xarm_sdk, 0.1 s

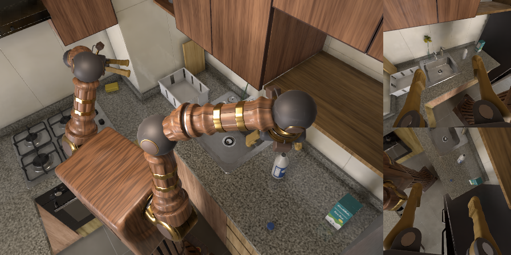R 283 -392 1708, 29 19 -94, 51 -86 -2, 100. L 390 319 1542, 67 -63 -40, -57 -78 26, 100. Camera -112 -517 2272, 44 44 -78, 62 -78 -9
right.set_servo_cartesian([283.2, -391.9, 1708.0, -179.0, -20.6, 30.5])
right.set_gripper_position(850)
left.set_servo_cartesian([390.1, 319.0, 1541.9, 146.8, -61.3, -6.6])
left.set_gripper_position(850)

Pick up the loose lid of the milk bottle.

right.set_servo_cartesian([283.3, -391.7, 1706.4, -179.0, -20.6, 30.5])
left.set_servo_cartesian([390.8, 317.2, 1541.2, 146.5, -61.3, -6.4])
